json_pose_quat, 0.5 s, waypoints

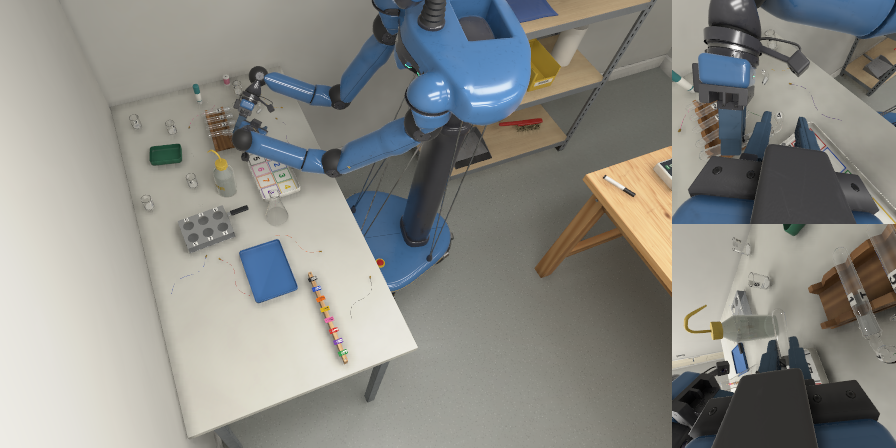R 641 -183 109, 49 63 -61, -1 -69 -72, 17. L 557 -158 145, -26 -76 -60, -83 49 -26, 36. Base. Camera 557 1199 1616, -12 -51 -85, -98 18 3
{"right": {"position": [0.641, -0.183, 0.109], "rotation": [0.378, -0.890, 0.106, -0.230], "gripper": 0.017}, "left": {"position": [0.557, -0.158, 0.145], "rotation": [0.316, 0.394, -0.803, 0.317], "gripper": 0.036}, "base": [0.000, 0.000, 0.000]}

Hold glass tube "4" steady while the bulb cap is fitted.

{"right": {"position": [0.681, -0.202, 0.109], "rotation": [0.167, -0.960, -0.012, -0.225], "gripper": 0.000}, "left": {"position": [0.542, -0.141, 0.168], "rotation": [0.318, 0.392, -0.803, 0.316]}}
